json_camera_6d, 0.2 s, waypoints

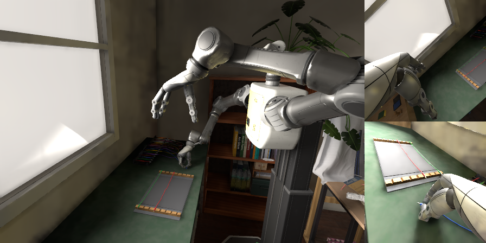R 25 314 1421, 12 99 2, -88 12 -46, 0, tips 18 43 122, 20 58 123, 7 47 75, -11 44 67. L -16 -18 650, -2 96 28, 93 12 -35, 104, tips 9 10 133, 25 -112 135, 6 -113 135, -11 -113 131. Base. Camera 718, 2 -96 -29
{"right": {"position": [0.025, 0.314, 1.421], "rotation": [0.462, -0.041, -0.886, -0.878, 0.118, -0.463], "gripper": 0.000, "thumb": [0.018, 0.043, 0.122], "index": [0.020, 0.058, 0.123], "middle": [0.007, 0.047, 0.075], "ring": [-0.011, 0.044, 0.067]}, "left": {"position": [-0.016, -0.018, 0.650], "rotation": [0.368, -0.255, 0.894, 0.929, 0.123, -0.348], "gripper": 0.104, "thumb": [0.009, 0.010, 0.133], "index": [0.025, -0.112, 0.135], "middle": [0.006, -0.113, 0.135], "ring": [-0.011, -0.113, 0.131]}, "base": [0.000, 0.000, 0.000]}

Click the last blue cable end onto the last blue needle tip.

{"right": {"position": [0.026, 0.301, 1.417], "rotation": [0.462, -0.041, -0.886, -0.878, 0.119, -0.463], "gripper": 0.000, "thumb": [0.019, 0.048, 0.120], "index": [0.020, 0.055, 0.121], "middle": [0.007, 0.048, 0.071], "ring": [-0.011, 0.045, 0.063]}, "left": {"position": [-0.016, -0.018, 0.650], "rotation": [0.368, -0.255, 0.894, 0.929, 0.124, -0.348], "gripper": 0.104, "thumb": [0.009, 0.010, 0.133], "index": [0.025, -0.112, 0.135], "middle": [0.006, -0.113, 0.135], "ring": [-0.011, -0.113, 0.131]}, "base": [0.000, 0.000, 0.001]}
